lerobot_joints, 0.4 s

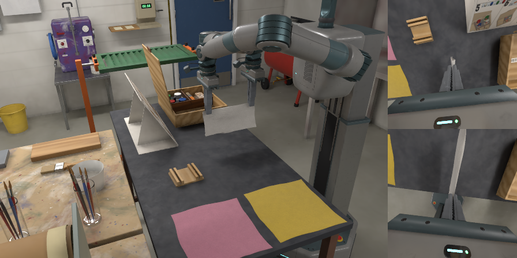R joints 91 10 -81 125 -85 97 -73, 393 33 206, 0 0 -100, 14 -99 0, 2. L joints 116 18 -119 98 -67 68 -103, 599 62 207, 0 0 -100, 14 -99 0, 2. Torso joints 748. Base. Camera 892 1286 791, -16 -87 -47, -98 20 -4
{"right_j1.pos": 90.7, "right_j2.pos": 10.3, "right_j3.pos": -81.3, "right_j4.pos": 124.7, "right_j5.pos": -84.6, "right_j6.pos": 97.2, "right_j7.pos": -73.2, "right_grip.pos": 2, "left_j1.pos": 116.1, "left_j2.pos": 18.2, "left_j3.pos": -119.1, "left_j4.pos": 98.1, "left_j5.pos": -66.8, "left_j6.pos": 68.0, "left_j7.pos": -102.9, "left_grip.pos": 2, "t1.pos": 747.8, "forward.pos": 0.0, "left.pos": 0.0, "turn_left.pos": 0.0}

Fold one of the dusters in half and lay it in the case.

{"right_j1.pos": 90.7, "right_j2.pos": 10.2, "right_j3.pos": -81.3, "right_j4.pos": 124.7, "right_j5.pos": -84.6, "right_j6.pos": 97.2, "right_j7.pos": -73.2, "right_grip.pos": 0, "left_j1.pos": 116.1, "left_j2.pos": 18.3, "left_j3.pos": -119.1, "left_j4.pos": 98.2, "left_j5.pos": -66.8, "left_j6.pos": 67.9, "left_j7.pos": -102.8, "left_grip.pos": 0, "t1.pos": 747.8, "forward.pos": 28.2, "left.pos": -119.1, "turn_left.pos": 0.0}
